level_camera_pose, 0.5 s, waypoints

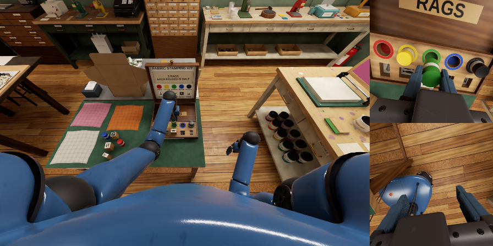R 331 785 261, 0 100 0, 100 0 0, 94. L -84 737 494, 1 100 0, 100 -1 1, 35. Base. Head 0 58. Camera 1657, 0 85 53, 100 0 0
R583696315500600500600500500094 L479684374501600500600499501035 B500500500 E500500

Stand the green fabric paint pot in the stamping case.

L479690373500600500600500502029 E501500
